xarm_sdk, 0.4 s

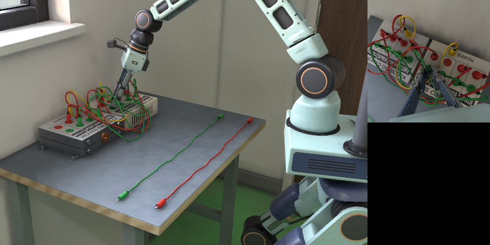R 651 -112 90, 36 12 -92, 36 -93 1, 19. Base. Camera 200 1249 640, 15 -90 -40, -98 -18 3
arm.set_servo_cartesian([651.4, -112.1, 90.1, 179.2, -22.4, 21.1])
arm.set_gripper_position(114)
base.move(0.0, 0.0, 0.0)

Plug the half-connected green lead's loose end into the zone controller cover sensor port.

arm.set_servo_cartesian([646.7, -113.4, 104.5, 179.2, -22.4, 21.1])
